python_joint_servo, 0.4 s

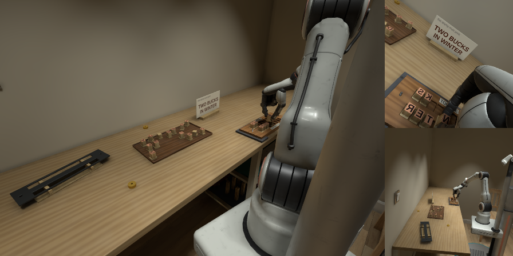R joints 63 18 99 25 68 -112, 431 -436 881, 2 0 -100, 99 14 2, 5, tips 22 47 176, 23 83 178, 10 64 90, -14 61 80, -31 59 72. Torso joints 376. Base. Camera -101 355 1264, 75 -48 -46, -54 -84 -2
arm.servo_j([1.107, 0.317, 1.721, 0.432, 1.186, -1.957])
arm.gripper.move(0.005)
arm.move_thumb(0.022, 0.047, 0.176)
arm.move_index(0.023, 0.083, 0.178)
arm.move_middle(0.010, 0.064, 0.090)
arm.move_ring(-0.014, 0.061, 0.080)
arm.move_little(-0.031, 0.059, 0.072)
torso.move(0.376)
base.move(0.000, 0.000, 0.000)

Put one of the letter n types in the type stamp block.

arm.servo_j([1.118, 0.343, 1.742, 0.480, 1.164, -2.004])
arm.gripper.move(0.000)
arm.move_thumb(0.023, 0.055, 0.174)
arm.move_index(0.024, 0.074, 0.176)
arm.move_ring(-0.014, 0.061, 0.079)
